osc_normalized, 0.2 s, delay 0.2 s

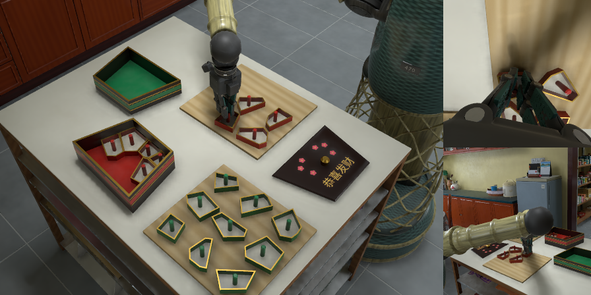R 587 -411 57, -1 0 -100, -93 36 1, 11. Base. Camera 1444 212 1049, -54 -40 -74, -60 80 0

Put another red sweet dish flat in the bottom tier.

[0.027, -0.016, 0.172, 0.001, 0.001, 0.021, 1.00, 0.000, 0.000, 0.000]
